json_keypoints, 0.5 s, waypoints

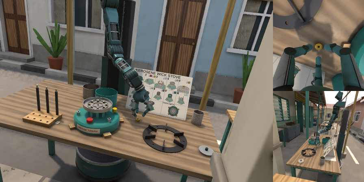R 336 372 59, -1 0 -100, 9 -100 0, 40, tips 0 -29 152, 25 14 152, -25 14 153. Base. Camera 1309 621 595, -89 -26 -36, -32 94 12
{"arm": {"points": [336.6, 371.9, 178.7, 332.9, 402.4, 58.8, 338.5, 342.2, 58.6], "thumb": [0.0, -28.6, 152.4], "index": [24.6, 14.2, 152.4], "middle": [-24.7, 14.3, 152.6]}, "base": [0.0, 0.0, 0.000]}

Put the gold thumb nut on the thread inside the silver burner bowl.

{"arm": {"points": [332.8, 370.5, 150.0, 330.6, 398.4, 29.9, 335.8, 342.0, 30.1], "thumb": [0.0, -25.6, 152.4], "index": [22.6, 13.2, 152.4], "middle": [-21.7, 12.3, 152.5]}}
